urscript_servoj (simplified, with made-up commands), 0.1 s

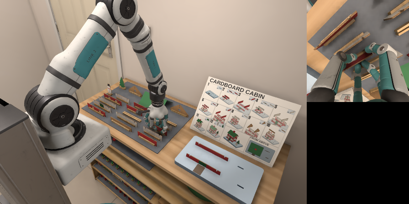R joints 10 43 116 0 21 -6, 505 -80 843, 0 0 -100, 100 -7 0, 19, tips 0 -16 147, 41 -13 147, 11 15 146, -11 15 147, -41 -13 147. Torso joints 760. Base. Camera -161 -499 1577, 67 45 -59, 55 -84 -1
servoj([0.1786, 0.7488, 2.0252, -0.0013, 0.3646, -0.1024])
rq_move(224)
set_thumb([0.000, -0.016, 0.147])
set_index([0.041, -0.013, 0.147])
set_middle([0.011, 0.015, 0.146])
set_ring([-0.011, 0.015, 0.147])
set_little([-0.041, -0.013, 0.147])
set_torso([0.760])
set_base([0.000, 0.000, 0.0000])

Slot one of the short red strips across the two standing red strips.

servoj([0.1773, 0.7538, 2.0253, -0.0012, 0.3581, -0.1011])
set_thumb([0.000, -0.017, 0.147])
set_index([0.040, -0.013, 0.147])
set_ring([-0.011, 0.016, 0.147])
set_little([-0.040, -0.013, 0.147])
